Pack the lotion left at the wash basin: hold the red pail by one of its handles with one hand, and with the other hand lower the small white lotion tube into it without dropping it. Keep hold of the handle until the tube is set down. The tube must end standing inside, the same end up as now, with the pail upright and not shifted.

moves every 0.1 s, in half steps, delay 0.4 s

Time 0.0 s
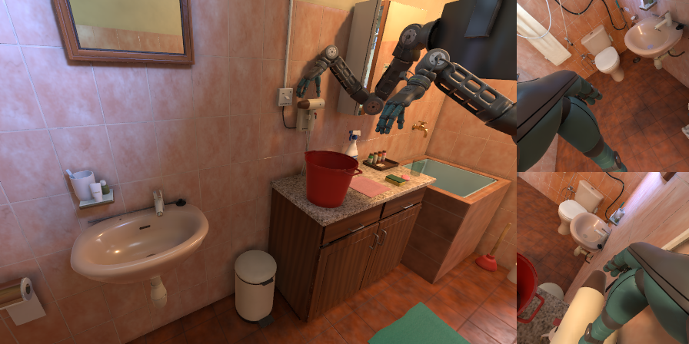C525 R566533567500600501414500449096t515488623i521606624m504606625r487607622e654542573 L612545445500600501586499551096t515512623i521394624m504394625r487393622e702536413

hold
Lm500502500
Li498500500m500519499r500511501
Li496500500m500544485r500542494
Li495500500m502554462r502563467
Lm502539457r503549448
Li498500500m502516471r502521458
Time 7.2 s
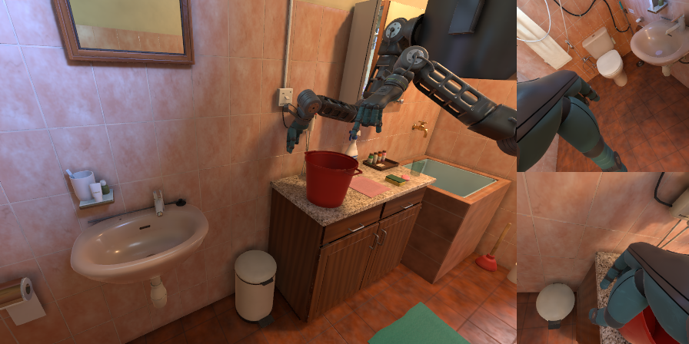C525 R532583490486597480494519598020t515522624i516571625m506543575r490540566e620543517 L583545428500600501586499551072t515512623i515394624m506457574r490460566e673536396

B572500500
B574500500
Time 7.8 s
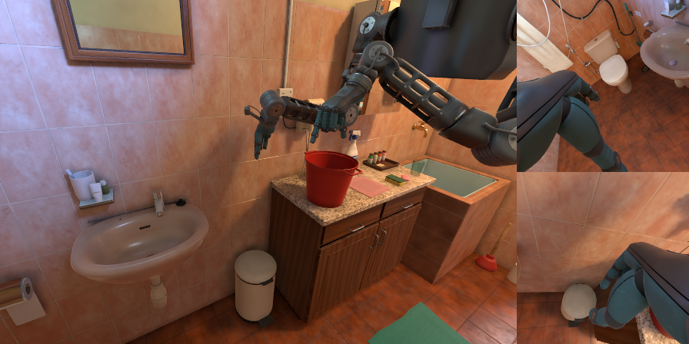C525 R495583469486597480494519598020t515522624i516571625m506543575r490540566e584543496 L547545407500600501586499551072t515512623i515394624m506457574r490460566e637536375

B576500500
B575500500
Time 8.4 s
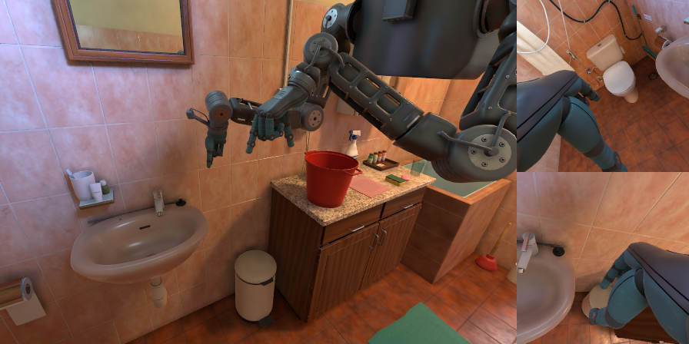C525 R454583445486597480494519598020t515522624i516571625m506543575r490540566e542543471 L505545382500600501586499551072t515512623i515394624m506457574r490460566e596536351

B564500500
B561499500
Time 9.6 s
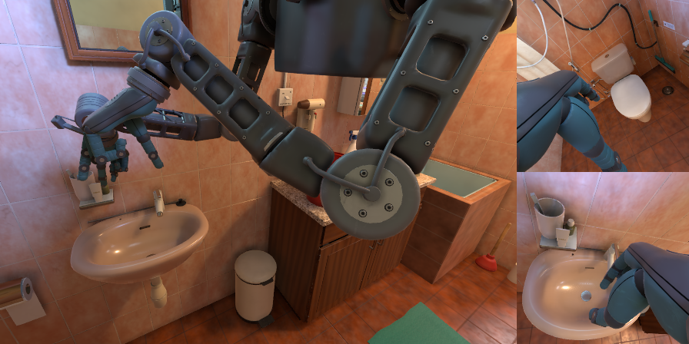C525 R388583406486597480494519598020t515522624i516571625m506543575r490540566e477543433 L440544344500600501586499551072t515512623i515394624m506457574r490460566e530536312

B506500500
hold
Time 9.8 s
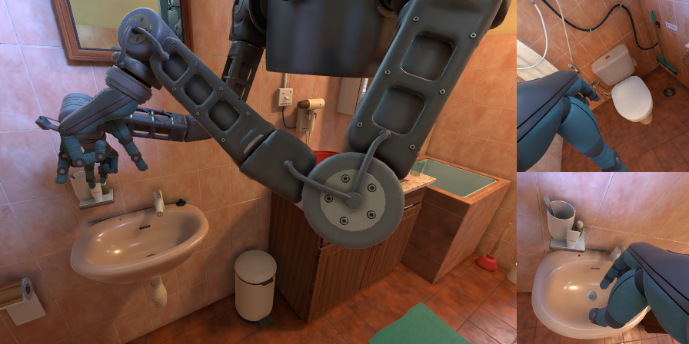C525 R383583403486597480494519598020t515522624i516571625m506543575r490540566e471543430 L434544341500600501586499551072t515512623i515394624m506457574r490460566e524536309

hold
hold
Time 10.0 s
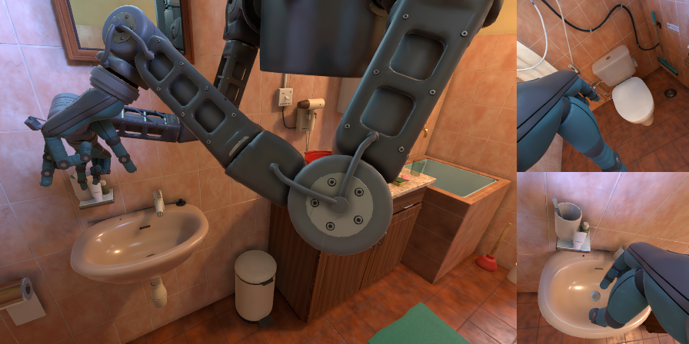C525 R379583401486597480494519598020t515522624i516571625m506543575r490540566e468543428 L431544339500600501586499551072t515512623i515394624m506457574r490460566e521536307

hold
R492500516
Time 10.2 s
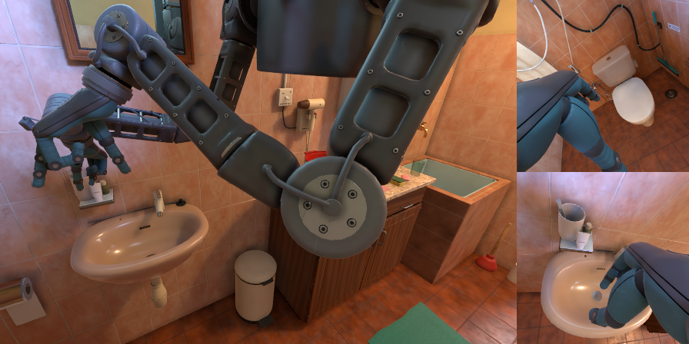C525 R378583400486597480494519598020t515522624i516571625m506543575r490540566e466543427 L429544338500600501586499551072t515512623i515394624m506457574r490460566e520536306

R480500535
R469498556
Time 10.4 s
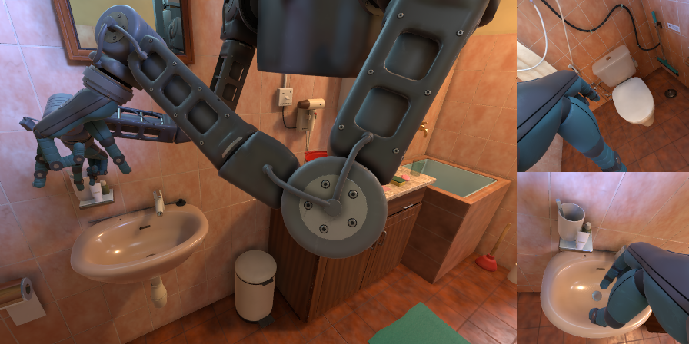C525 R378583400486597480494519598020t515522624i516571625m506543575r490540566e466543427 L430545338501600501586499551072t515512623i515394624m506457574r490460566e520536306

R463498567
R456500581
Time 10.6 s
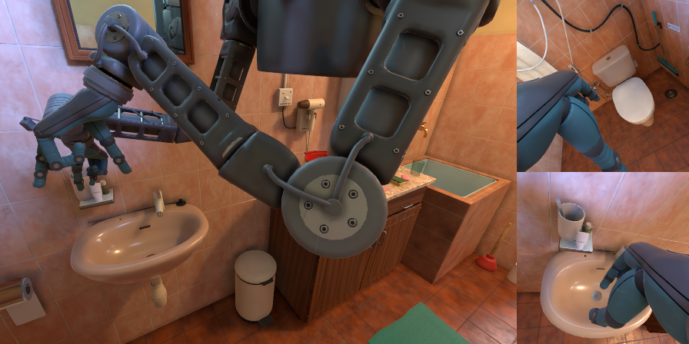C525 R378583400486597480494519598020t515522624i516571625m506543575r490540566e466543428 L430545338500600501586499551072t515512623i515394624m506457574r490460566e520536306

R450502587
R450512587e468492558
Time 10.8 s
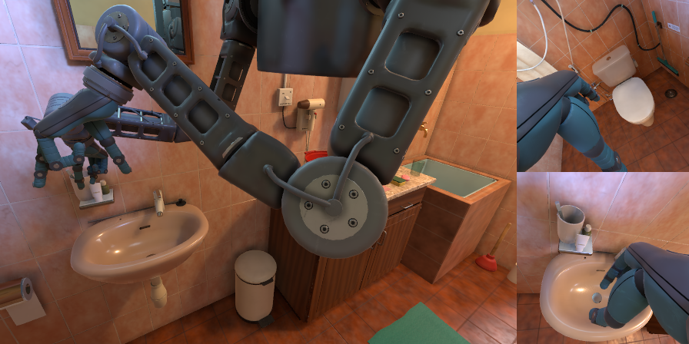C525 R376583404486597480494519598020t515522624i516571625m506543575r490540566e466543429 L430545338500600501586499551072t515512623i515394624m506457574r490460566e520536306

R452524583e466488566
R459538575e474488550
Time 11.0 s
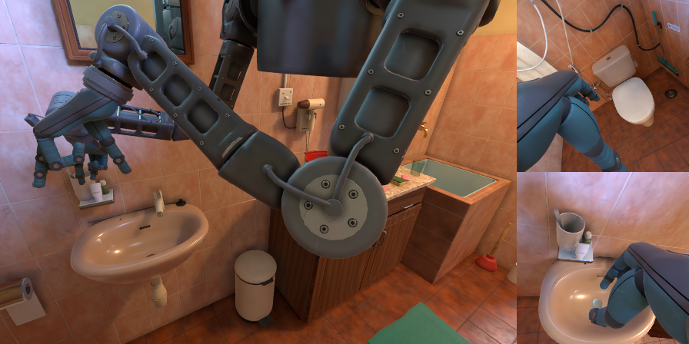C525 R372583411486597480494519598020t515522624i516571625m506543575r490540566e464543432 L430545338500600501586499551072t515512623i515394624m506457574r490460566e520536306

R466546561499500502500e485492519
R476546542e493496505
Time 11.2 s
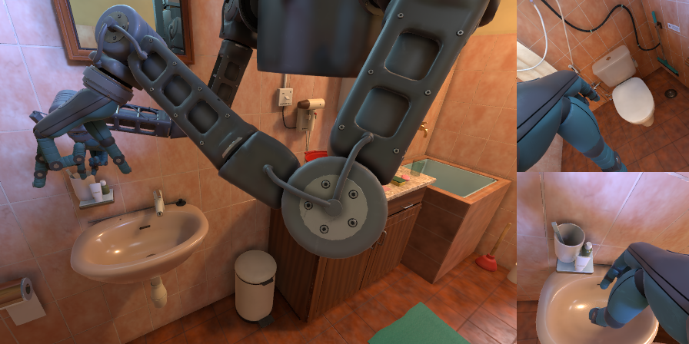C525 R367583420486597480494519598020t515522624i516571625m506543575r490540566e461543435 L430545338500600501586499551072t515512623i515394624m506457574r490460566e520536306

R484536530
R490520515
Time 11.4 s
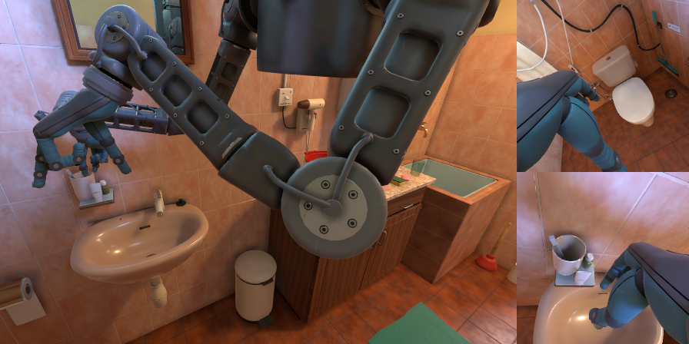C525 R362585429486597480494519598020t515522624i516571625m506543575r490540566e457541442 L430545338500600501586499551072t515512623i515394624m506457574r490460566e520536306

hold
hold
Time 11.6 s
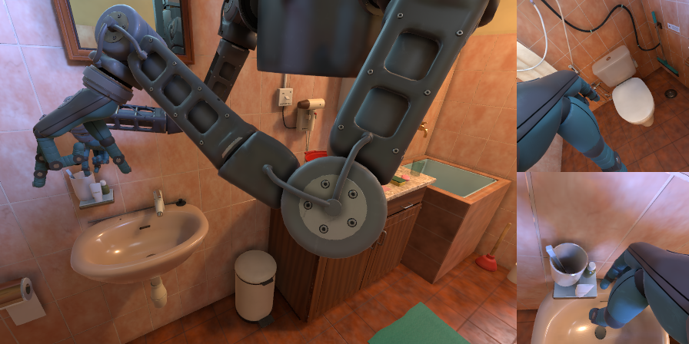C525 R358590436486597480494519598020t515522624i516571625m506543575r490540566e455540445 L430544338500600501586499551072t515512623i515394624m506457574r490460566e520536306

hold
R496512503
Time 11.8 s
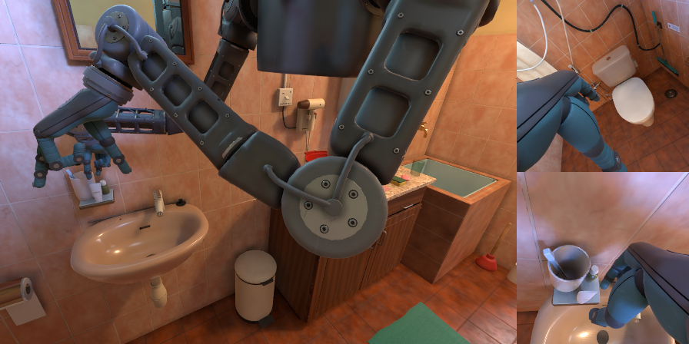C525 R356594439486597480494519598020t515522624i516571625m506543575r490540566e454540445 L430545338500600501586499551072t515512623i515394624m506457574r490460566e520536306

R491524504
R487534504
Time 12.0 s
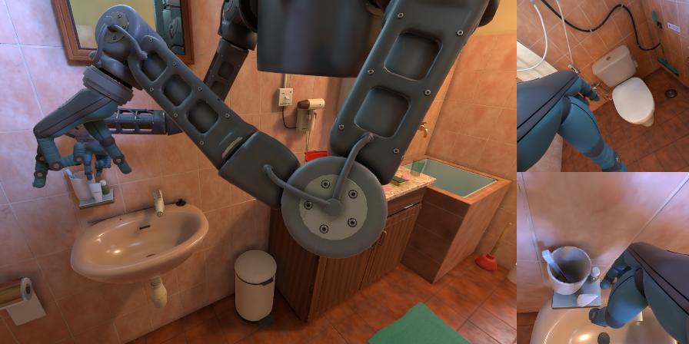C525 R356595440485597480494519598020t515522624i516571625m506543575r490540566e454540445 L430545338500600501586499551072t515512623i515394624m506457574r490460566e520536306

R487540504
R492542503
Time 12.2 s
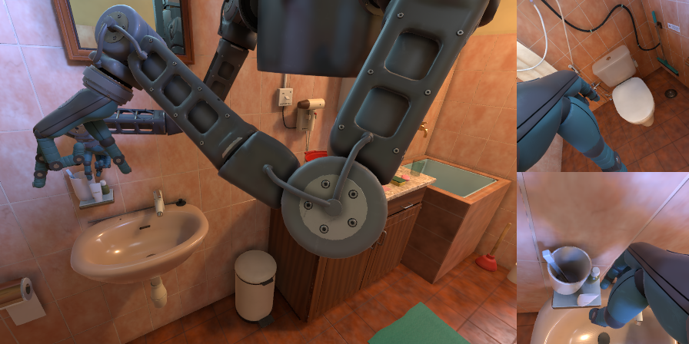C525 R356595440485597480494519598020t515522624i516571625m506543575r490540566e454540445 L430545338500600501586499551072t515512623i515394624m506457574r490460566e520536306

R495536502
R498528499
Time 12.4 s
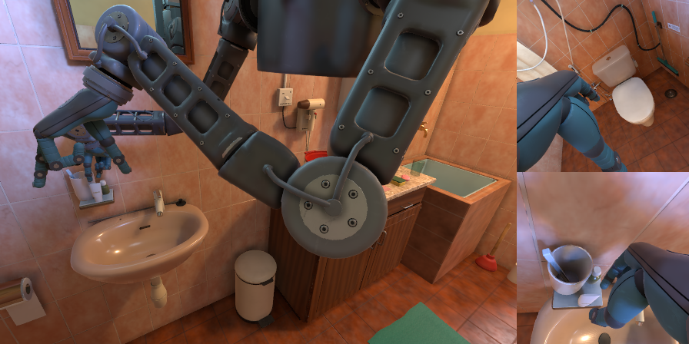C525 R355597440485597480494519598020t515522624i516571625m506543575r490540566e453539445 L430545338500600501586499551072t515512623i515394624m506457574r490460566e520536306

R498520499
R500510500
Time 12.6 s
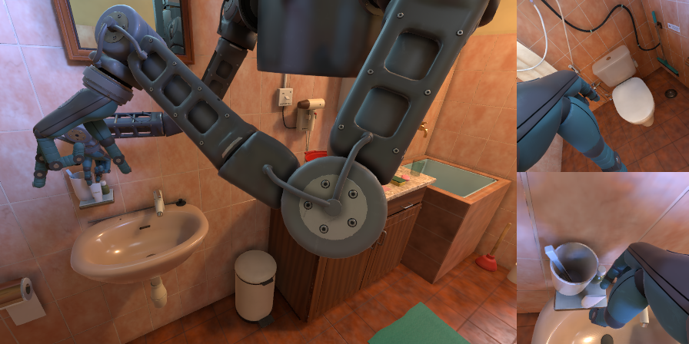C525 R353602441485597480495519598020t515522624i516571625m506543575r490540566e451538444 L430545338500600501586499551072t515512623i515394624m506457574r490460566e520536306

R500504500
hold
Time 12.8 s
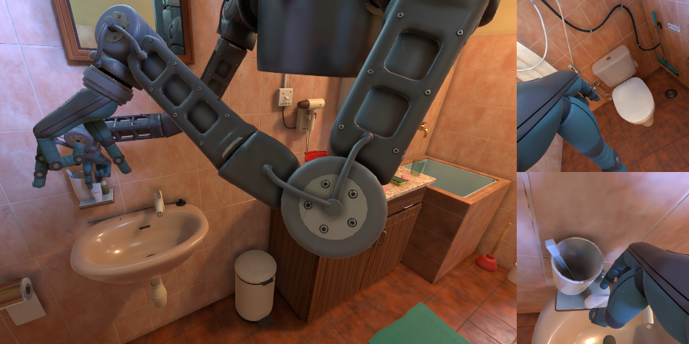C525 R353605441485597480495519598020t515522624i516571625m506543575r490540566e450538444 L430545338500600501586499551072t515512623i515394624m506457574r490460566e520536306

Rt500505500i500497500
hold
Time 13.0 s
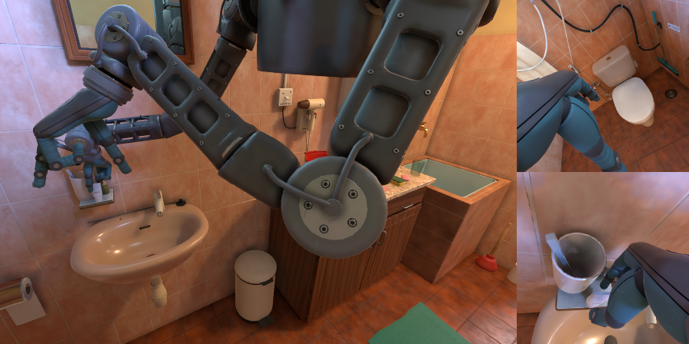C525 R353608441485597480495519598020t515522624i516571625m506543575r490540566e450538443 L430545338500600501586499551072t515512623i515394624m506457574r490460566e520536306

Ri500497500
Rt500504500i500497500
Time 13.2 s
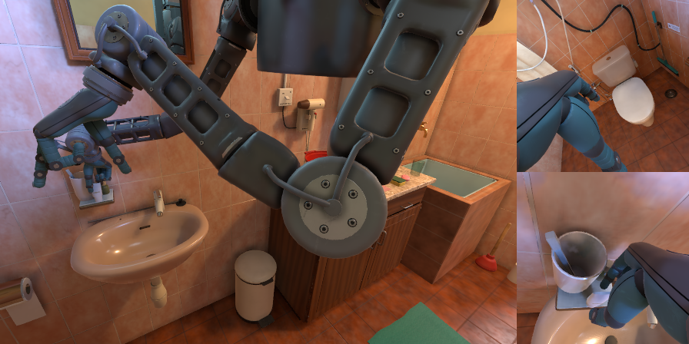C525 R353608441485597480495519598020t515522624i516571625m506543575r490540566e450538443 L430545338500600501586499551072t515512623i515394624m506457574r490460566e520536306

Ri500497500
Rt500503500i500497500
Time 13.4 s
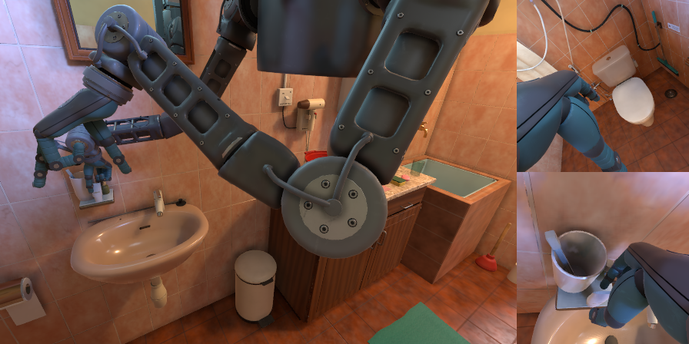C525 R353608441485597480495519598017t515525624i516570625m506543575r490540566e450538443 L430545338500600501586499551072t515512623i515394624m506457574r490460566e520536306

Rt500503500i500497500
Rt500503500i500497500
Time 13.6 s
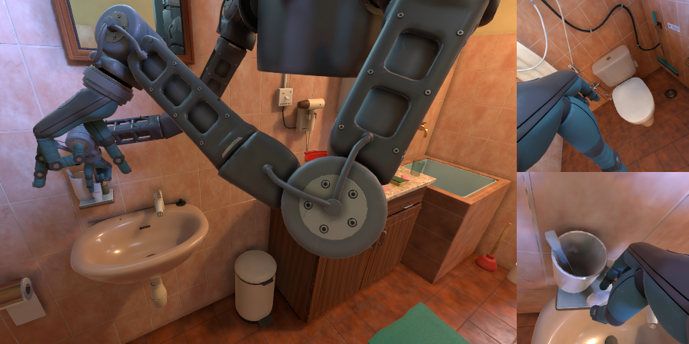C525 R353608441485597480495519598014t515527624i516568625m506543575r490540566e450538443 L430545338500600501586499551072t515512623i515394624m506457574r490460566e520536306

Rt500504500i500496500
Rt500501500i500499500
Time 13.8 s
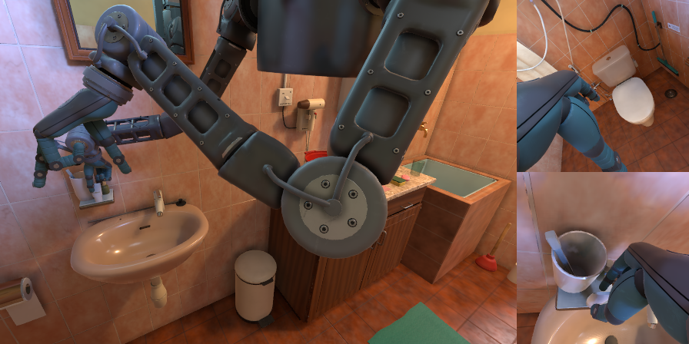C525 R353608441485597480495519598011t515529624i516567625m506543575r490540566e450538443 L430545338500600501586499551072t515512623i515394624m506457574r490460566e520536306

Rt500505499i500495499m500500498r500500499
Rt501509497i501491497m500500497r500500497
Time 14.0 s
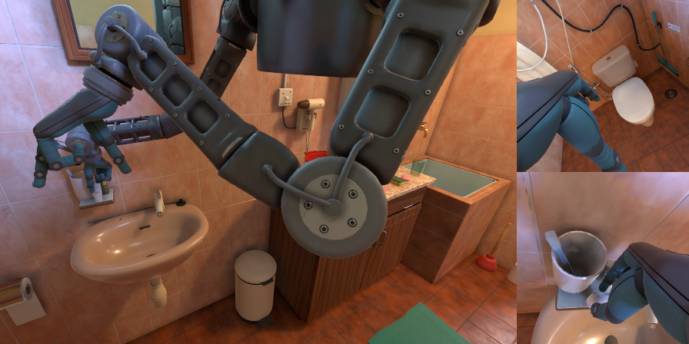C525 R353608441485597480495519598009t515530624i516566625m506543575r490540566e450538443 L430545338500600501586499551072t515512623i515394624m506457574r490460566e520536306

Rt501510497i501490497m500500497
Rt500511497i501489497m500500497r500500497
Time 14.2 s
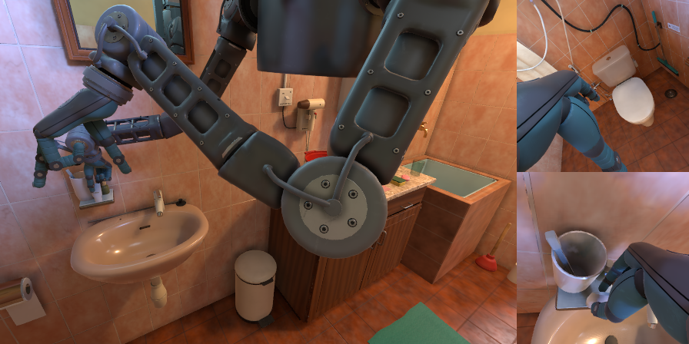C525 R353608441485597480495519598008t515531624i516565625m506543575r490540566e450538443 L430545338500600501586499551072t515512623i515394624m506457574r490460566e520536306

Rm500500497r500500497
Rm500500497r500500497
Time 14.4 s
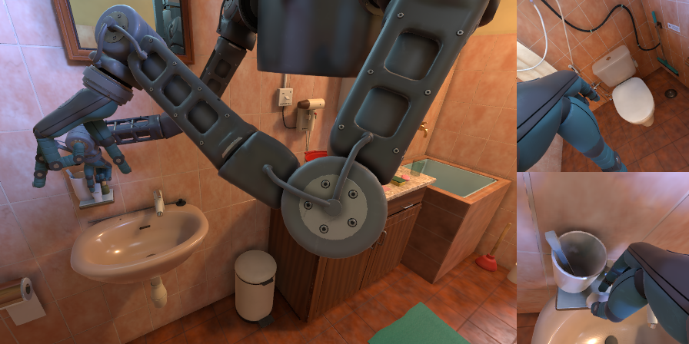C525 R353608441485597480495519598007t515531625i516564626m506543574r490540566e450538443 L430545338500600501586499551072t515512623i515394624m506457574r490460566e520536306

Rm500500497r500500497
R501496498 L500502500t500495501i500505501
